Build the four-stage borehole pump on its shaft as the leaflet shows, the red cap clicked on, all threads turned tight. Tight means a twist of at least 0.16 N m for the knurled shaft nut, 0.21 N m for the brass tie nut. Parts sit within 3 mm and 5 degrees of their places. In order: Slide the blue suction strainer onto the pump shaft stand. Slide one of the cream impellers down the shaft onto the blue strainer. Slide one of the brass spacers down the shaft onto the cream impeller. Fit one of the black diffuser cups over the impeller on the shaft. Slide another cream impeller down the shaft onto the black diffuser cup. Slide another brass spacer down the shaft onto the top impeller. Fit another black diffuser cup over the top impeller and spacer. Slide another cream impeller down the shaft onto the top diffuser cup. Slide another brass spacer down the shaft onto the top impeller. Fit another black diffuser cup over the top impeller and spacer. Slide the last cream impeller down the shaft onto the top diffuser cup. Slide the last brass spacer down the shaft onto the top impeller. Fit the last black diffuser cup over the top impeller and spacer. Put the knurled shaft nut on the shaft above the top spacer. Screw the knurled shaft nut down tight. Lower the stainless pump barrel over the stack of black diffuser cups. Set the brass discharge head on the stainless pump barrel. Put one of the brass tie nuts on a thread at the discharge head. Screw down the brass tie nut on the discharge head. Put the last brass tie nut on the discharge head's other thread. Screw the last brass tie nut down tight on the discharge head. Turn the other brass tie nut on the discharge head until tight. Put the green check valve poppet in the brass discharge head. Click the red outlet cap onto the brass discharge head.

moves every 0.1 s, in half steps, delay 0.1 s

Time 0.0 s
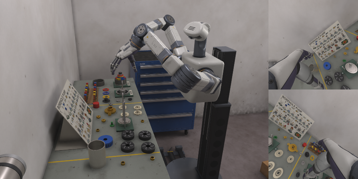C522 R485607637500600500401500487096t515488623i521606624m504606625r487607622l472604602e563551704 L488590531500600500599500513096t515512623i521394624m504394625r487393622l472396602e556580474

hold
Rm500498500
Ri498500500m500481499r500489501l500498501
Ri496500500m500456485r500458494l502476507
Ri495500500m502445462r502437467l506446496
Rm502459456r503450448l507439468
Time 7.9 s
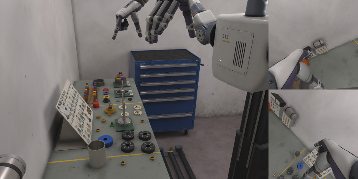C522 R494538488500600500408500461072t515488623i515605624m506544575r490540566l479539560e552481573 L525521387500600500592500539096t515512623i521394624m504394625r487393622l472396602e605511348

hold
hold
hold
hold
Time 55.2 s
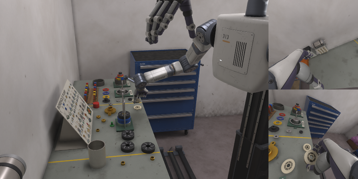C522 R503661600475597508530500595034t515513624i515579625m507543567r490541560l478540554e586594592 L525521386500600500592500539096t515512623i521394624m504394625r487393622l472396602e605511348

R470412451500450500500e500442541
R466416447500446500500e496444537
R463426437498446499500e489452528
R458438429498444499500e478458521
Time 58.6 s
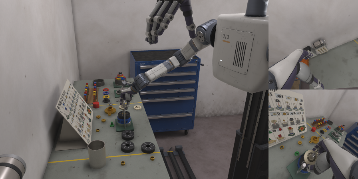C522 R484662567478597487448499585034t515513625i515579626m507544570r490540562l479540556e576592593 L525521386500600500592500539096t515512623i521394624m504394625r487393622l472396602e605511348

R500538500t500505499
R500526500t500503500i500497500m500500499
R500514500t500501500i500499500m500500501r500499500l500500501
Rt500499500i500501500r500499501
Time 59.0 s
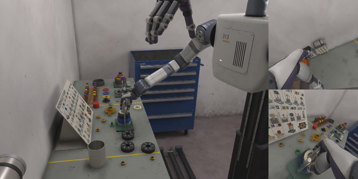C522 R484669567478597487448499585034t515512624i515580625m507544568r490541561l479540555e576594591 L525521386500600500592500539096t515512623i521394624m504394625r487393622l472396602e605511348

Rt500497500i500503500m500500501
Rt500496500i500505500
hold
Rm500500503r500500502l500500501
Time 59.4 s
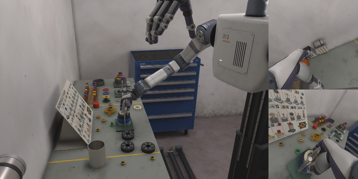C522 R484669567478597487448499585039t515509624i515584625m507544569r490540562l479540556e576594591 L525521386500600500592500539096t515512623i521394624m504394625r487393622l472396602e605511348

Rm500500504l500499502
Rm500500504r500500502l501499503
Rr500500502l500500502
Rm500500502r500500502l500500502
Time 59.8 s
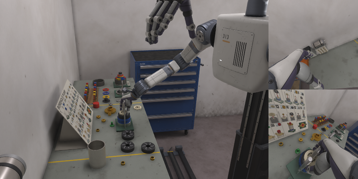C522 R484669567478597487448499585042t515508624i515585625m507543573r491540565l479539559e576594591 L525521386500600500592500539096t515512623i521394624m504394625r487393622l472396602e605511348

Rl500500501
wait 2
R500480500t500511500i500488500
R500456500
R499426502t500511500i500488500
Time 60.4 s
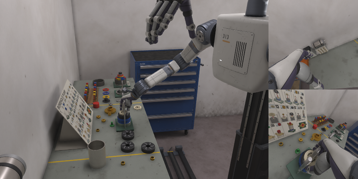C522 R484667567478597487448499585033t515513625i515579626m507543574r491540565l479539560e576592592 L525521386500600500592500539096t515512623i521394624m504394625r487393622l472396602e605511348

R502410501t500509500e494448536
R500398500t500499500e491440537
R498400499t501503499i501493499m500500497r499500498l500500498e489442532
R491420496498500499500t500501500i500498500m499500500r500500501l501500500e488460519
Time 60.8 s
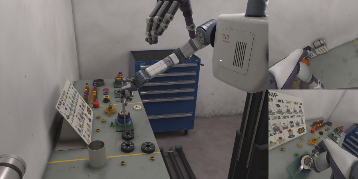C522 R484648568477597487448499585022t515520625i515571626m507543574r490540565l479539559e575582599 L525521386500600500592500539096t515512623i521394624m504394625r487393622l472396602e605511348

R483446493497502501500t500506499i500495499m500500499r500500499l500500499e482482506
R467484486498506504500t499502500i499502500m500500502r500500501l500500501e473512487
R450518479498508506500t500501500r500500501
R433548473498510506500
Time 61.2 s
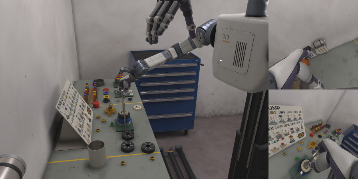C522 R479640566476596487450499587016t515524624i515568625m507543574r490540565l478539559e570583597 L525521386500600500592500539096t515512623i521394624m504394625r487393622l472396602e605511348

R424562469497510507500
R419568465497512507500
R421568465497512507500
R424572464496512509500
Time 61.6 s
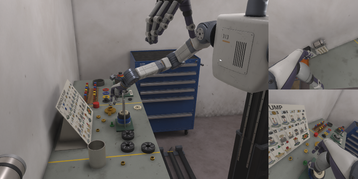C522 R464652560471595486457499590017t515524624i515569625m507543575r490540566l478539560e560598582 L525521386500600500592500539096t515512623i521394624m504394625r487393622l472396602e605511348

R427578468496512509500
R434586471496512509500e452538411
R443590476496512509500e454528412
R457594483498514510500e460524414
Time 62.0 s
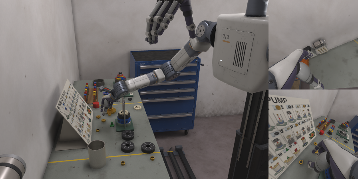C522 R449668553464592486464500593017t515524624i515569625m507543575r490540566l478539560e550606564 L525521386500600500592500539096t515512623i521394624m504394625r487393622l472396602e605511348

R473590487497512507500
R488574493497510507500
R496552498
R502528501
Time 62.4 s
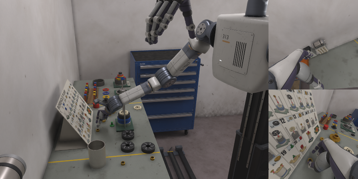C522 R443683551459590487471500596017t515524624i515569625m507543575r490540566l478539560e545608551 L525521386500600500592500539096t515512623i521394624m504394625r487393622l472396602e605511348

hold
hold
hold
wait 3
R500512500
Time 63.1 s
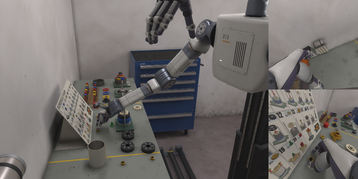C522 R443686551458590487471500596017t515524624i515569625m507543575r490540566l478539560e545609550 L525521386500600500592500539096t515512623i521394624m504394625r487393622l472396602e605511348

R500522500
R500526500
R500524500
R500514500
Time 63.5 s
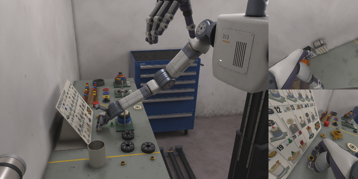C522 R443690551458590487471500596017t515524624i515569625m507543575r490540566l478539560e543608547 L525521386500600500592500539096t515512623i521394624m504394625r487393622l472396602e605511348

hold
hold
Rt500504500i500496500
hold
Rt500504500i500496500
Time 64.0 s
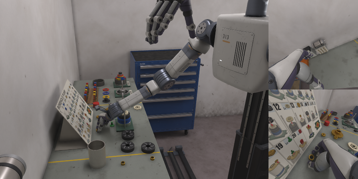C522 R443691551458590487471500596013t515527624i515567625m507543575r490540566l478539560e543608546 L525521386500600500592500539096t515512623i521394624m504394625r487393622l472396602e605511348

Rt500504500i500496500
Rt500504500i501496500
Rt500504500i501496500
Rt500501500i500498500
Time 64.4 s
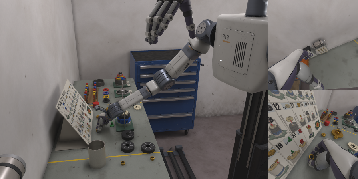C522 R443691551458590487471500596009t515530624i516564626m507543575r490540566l478539560e543608546 L525521386500600500592500539096t515512623i521394624m504394625r487393622l472396602e605511348

Rt500505498i500495498m500500498r500500498l501500499
Rt500506498i500493498m500500497r500500497l501500497
Rt500508498i501492498m500500497
Rm500500497r500500497l501500497
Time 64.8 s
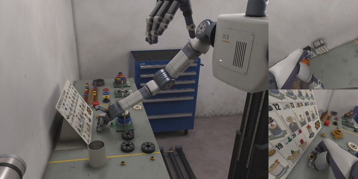C522 R443691551458590487471500596008t515530624i515562625m507543572r490540563l479539557e543608546 L525521386500600500592500539096t515512623i521394624m504394625r487393622l472396602e605511348

Rm500500497r500500497
Rt501507498m500500497l500500498
Rm500500497r500500497l500500498
hold
R500498500m500500497r499501498l500501498
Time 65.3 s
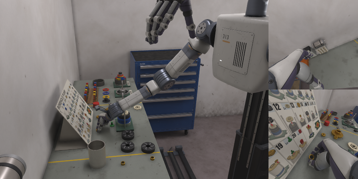C522 R443691551458590487471500596008t515530624i515562625m507544568r491540560l479539554e543608546 L525521386500600500592500539096t515512623i521394624m504394625r487393622l472396602e605511348

R500484500
R500464500500502500500
R500432500500504500500m500501498r500501499l500501499
R502408501500506500500
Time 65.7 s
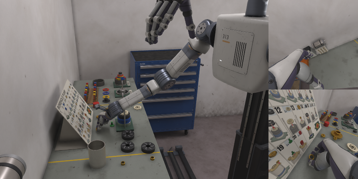C522 R443686551458590488472500596008t515530624i515562625m507544566r490541558l479540553e545609551 L525521386500600500592500539096t515512623i521394624m504394625r487393622l472396602e605511348

R515394506500506500500e525490564
R531392513500506500500e533486572
R554400522500506500500e543484578
R568412528500508500500e552484578
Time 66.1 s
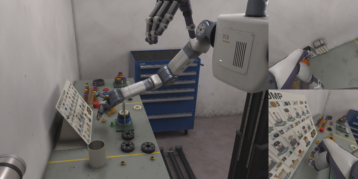C522 R448665552457590490476500597008t515530624i515562625m507545564r490541558l478541552e552606564 L525521386500600500592500539096t515512623i521394624m504394625r487393622l472396602e605511348

R581420533500508500500e559480578
R587426536500508500500e562474575
R590432539500506500500e565468574
R592438540500506500500e564466570
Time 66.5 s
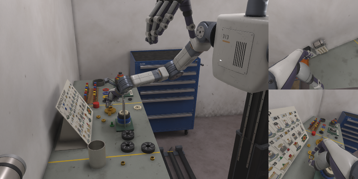C522 R464649559457590492482499598008t515530624i515562625m507545564r490541558l478541552e564602580 L525521386500600500592500539096t515512623i521394624m504394625r487393622l472396602e605511348

R587444536498506499500e561464562
R576456531498506499500e555468546
R555490525500506500500e544482529
R536524517
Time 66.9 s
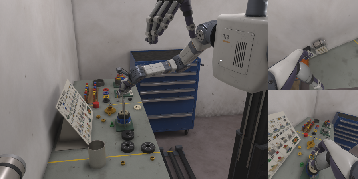C522 R481638566456590493485500599008t515530624i515562625m507545564r490541558l478541552e576596590 L525521386500600500592500539096t515512623i521394624m504394625r487393622l472396602e605511348

R518544509
R505544504
R500530500
hold
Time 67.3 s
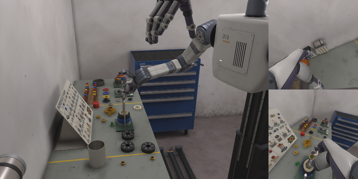C522 R484646567456590494486500599008t515530624i515562625m507545564r490541558l478541552e579598589 L525521386500600500592500539096t515512623i521394624m504394625r487393622l472396602e605511348

hold
hold
R500500500
hold
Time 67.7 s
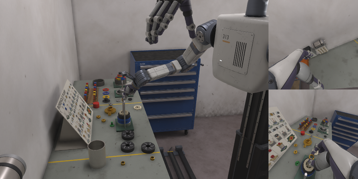C522 R484647567456590494487500599008t515530624i515562625m507545564r490541558l478541552e579598589 L525521386500600500592500539096t515512623i521394624m504394625r487393622l472396602e605511348

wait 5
R501510498500502500500
R501520498
R501526498500502500500
R500528500
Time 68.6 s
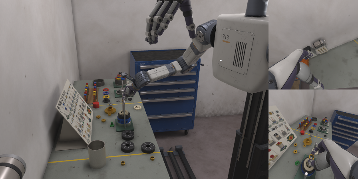C522 R484650567456590495488500599008t515530624i515562625m507545564r490541558l478541552e579599587 L525521386500600500592500539096t515512623i521394624m504394625r487393622l472396602e605511348

R500528500e498504495
R500528500
R500534500
R502542501
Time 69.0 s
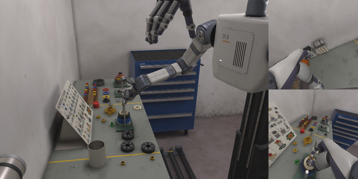C522 R484656567456590495488500599008t515530624i515562625m507545564r490541558l478541552e579601586 L525521386500600500592500539096t515512623i521394624m504394625r487393622l472396602e605511348

R500546500
R500544500
R500536500t502507499r500501499
R500526500t502505499i501495499r500501500
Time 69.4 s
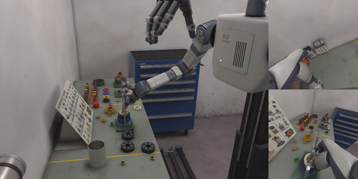C522 R484665567456590495488500599008t515530624i515562625m507545564r490542557l478541552e580604583 L525521386500600500592500539096t515512623i521394624m504394625r487393622l472396602e605511348

R500514500t500502500i500498500
Rt499499500i500501500r500499500
R500500500t500497500i500503500r500499500
Rt500495500i500505500
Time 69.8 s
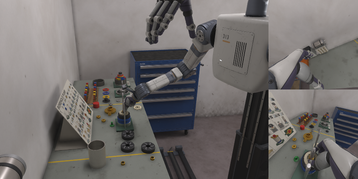C522 R484666567456590495488500599011t515529624i515564626m507545564r490541557l478541552e580605582 L525521386500600500592500539096t515512623i521394624m504394625r487393622l472396602e605511348

hold
Rt500498500i500503500m500500502r500500502l500499502
Rm500500506r500498503l501498503
Rr500499506l500499505
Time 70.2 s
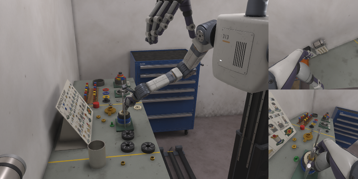C522 R484666567456590495488500599016t515525624i515568626m507544566r490541559l478540554e580605582 L525521386500600500592500539096t515512623i521394624m504394625r487393622l472396602e605511348

Rm499500504
Rm499500502l500500503
Rt500499500m500500502r500500502
Rm500500502r500500502l501500502
Rm500500502
Rm500500502
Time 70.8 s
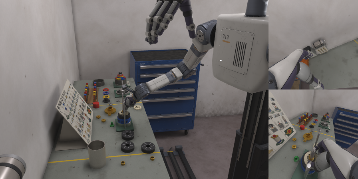C522 R484666567456590495488500599017t515524624i515569626m506544573r490540566l479539559e580605582 L525521386500600500592500539096t515512623i521394624m504394625r487393622l472396602e605511348

hold
R510496502
R527488502m500499501e517486518
R548478505e531476530
R568470504500498500500e546468536
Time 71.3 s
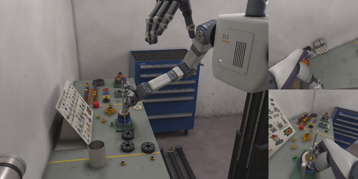C522 R489664568456590495488500599017t515524624i515569626m506543574r490540566l479539559e583602585 L525521386500600500592500539096t515512623i521394624m504394625r487393622l472396602e605511348

R567468491500492500500
R548472468500482500500
R517478442500472500500
R492486419502464501500e483496504
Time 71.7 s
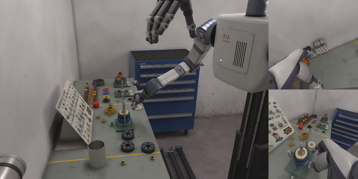C522 R499658562457590490477500597017t515524624i515569626m506543574r490540566l479539559e590597590 L525521386500600500592500539096t515512623i521394624m504394625r487393622l472396602e605511348

R476500406501456503500e468502498
R471518408501448503500
R474542420501442503500
R479566440503440503500
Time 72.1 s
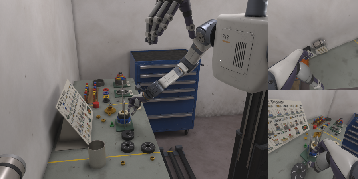C522 R494661543461589477445498584017t515524624i515569626m506543574r490540566l479539559e584598589 L525521386500600500592500539096t515512623i521394624m504394625r487393622l472396602e605511348

R487586462503444503500t500489500i500512500e484500498
R493592480501450503500t500477500i500524500e486502497
R497584492499460502500t500474500i500526500e492504494
R498564499499472502500e495508491
